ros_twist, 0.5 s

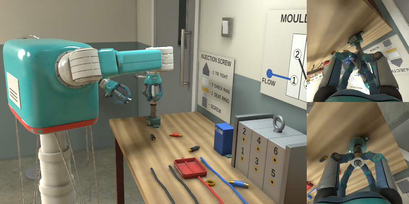R 499 7 131, 0 -1 -100, 97 -23 1, 27, tips 0 -20 122, 20 0 122, 0 20 122, -20 0 122. L 416 117 118, 54 -62 -57, 60 76 -26, 15, tips 0 14 121, 14 0 120, 0 -14 121, -14 0 121. Base. Camera -332 -1177 520, 55 79 -27, 82 -57 0

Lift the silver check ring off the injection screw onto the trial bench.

right_twist: {linear: {x: 0.000, y: 0.000, z: 0.037}, angular: {x: 0.00, y: 0.00, z: 0.00}}
right_gripper: {position: 0.012}
right_thumb: {thumb_x: 0.000, thumb_y: 0.000, thumb_z: 0.000}
right_index: {index_x: 0.000, index_y: 0.000, index_z: 0.000}
right_middle: {middle_x: 0.000, middle_y: 0.000, middle_z: 0.000}
right_ring: {ring_x: 0.000, ring_y: 0.000, ring_z: 0.000}
left_twist: {linear: {x: 0.000, y: 0.000, z: 0.000}, angular: {x: 0.00, y: 0.00, z: 0.00}}
left_gripper: {position: 0.000}
left_thumb: {thumb_x: 0.000, thumb_y: 0.000, thumb_z: 0.000}
left_index: {index_x: 0.000, index_y: 0.000, index_z: 0.000}
left_middle: {middle_x: 0.000, middle_y: 0.000, middle_z: 0.000}
left_ring: {ring_x: 0.000, ring_y: 0.000, ring_z: 0.000}
cmd_vel: {linear: {x: 0.000, y: 0.000}, angular: {z: 0.000}}
